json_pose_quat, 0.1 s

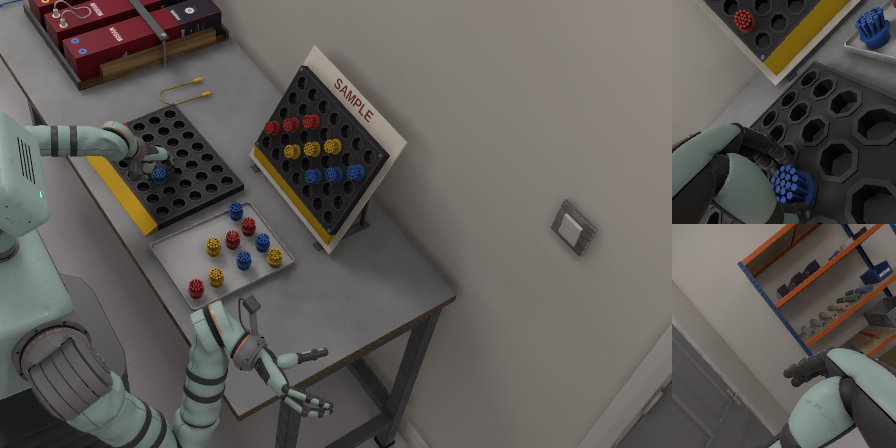R 386 -423 1234, 89 -45 -8, -46 -89 0, 81, tips 13 -10 103, 18 89 104, 3 90 105. L 458 420 836, 3 -1 -100, -98 -17 -3, 28, tips 11 -19 104, 22 -59 105, 5 -60 104. Base. Camera -73 -952 2491, 40 49 -78, 85 -52 11
{"right": {"position": [0.386, -0.423, 1.234], "rotation": [0.159, 0.715, -0.172, 0.659], "gripper": 0.081, "thumb": [0.013, -0.010, 0.103], "index": [0.018, 0.089, 0.104], "middle": [0.003, 0.090, 0.105]}, "left": {"position": [0.458, 0.420, 0.836], "rotation": [0.008, -0.766, 0.643, -0.015], "gripper": 0.028, "thumb": [0.011, -0.019, 0.104], "index": [0.022, -0.059, 0.105], "middle": [0.005, -0.060, 0.104]}, "base": [0.000, 0.000, 0.000]}

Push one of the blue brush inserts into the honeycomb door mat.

{"left": {"position": [0.458, 0.420, 0.840], "rotation": [0.007, -0.766, 0.642, -0.015], "gripper": 0.034, "thumb": [0.013, -0.017, 0.105], "index": [0.021, -0.062, 0.105], "middle": [0.005, -0.063, 0.105]}}
